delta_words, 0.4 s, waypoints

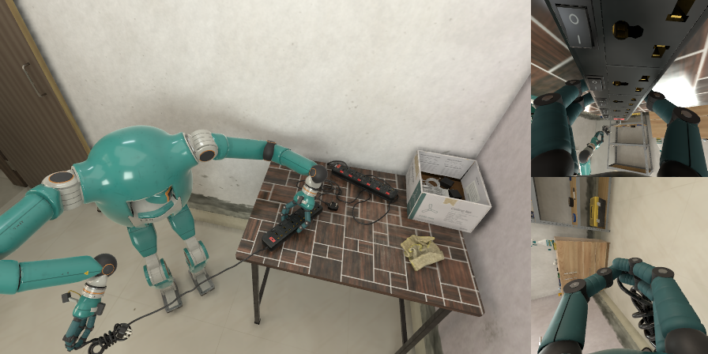R -556 927 277, -30 58 -75, -3 78 62, 0, tips 0 -5 142, 12 -1 139, -12 6 140. L 112 949 734, -40 84 -38, 68 -1 -73, 62, tips 0 38 145, 12 -41 146, -12 -41 146. Camera 972, 0 68 73, 100 0 0

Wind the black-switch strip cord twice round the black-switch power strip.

R left 1 near 1 tipaway 0t500509495i500495497m500484490 L right 2 down 1 away 1 tipaway 0 close 15t500470492i500520497m500528495
